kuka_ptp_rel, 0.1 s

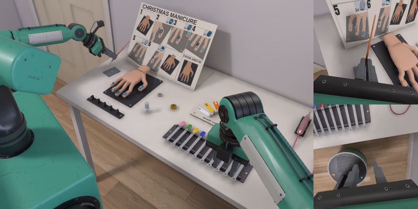R joints 103 52 -87 122 104 -97 54, 469 -214 184, 1 0 -100, 28 -96 0, 36. L joints 70 91 -77 97 105 -40 -22, 591 581 88, 66 -24 -71, -34 -94 0, 4. Torso joints 473. Base. Camera 63 -448 793, 45 59 -67, 79 -61 0

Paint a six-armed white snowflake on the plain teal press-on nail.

L: PTP_REL {A1 -0.50, A2 0.26, A3 -0.38, A4 0.12, A5 0.44, A6 0.81, A7 -0.62}
L: GRIP(3.9)
